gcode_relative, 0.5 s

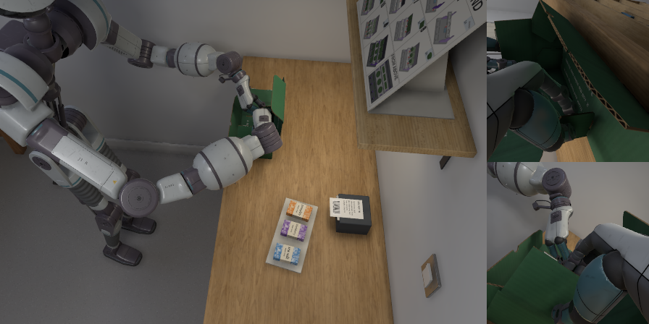R 686 186 987, -8 29 -95, -23 92 30, 59, tips 21 18 153, 30 98 154, 6 98 154. L 664 364 908, 75 18 -63, -22 98 1, 0, tips 19 -46 152, 37 -64 153, 5 -62 153. Base. Camera 916 -831 2220, -16 56 -81, 96 28 0

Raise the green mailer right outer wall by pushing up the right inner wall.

T1 G91 G1 X-0.1 Y-1.5 Z8.2 A0.3 B0.2 C-0.1 S56.9
T1 M100 (thumb) -0.8 1.0 0.1
